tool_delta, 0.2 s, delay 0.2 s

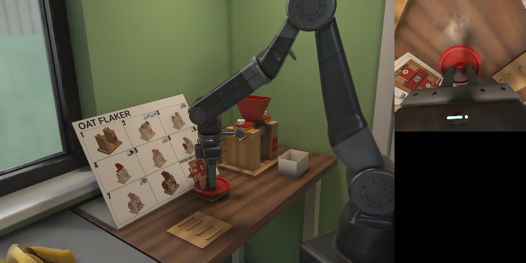R 21 455 967, 0 100 0, 11 0 -99, 29. Base. Camera 503, -1 30 95, 100 5 0

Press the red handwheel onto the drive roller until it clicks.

R499500480500500500471 B500500500
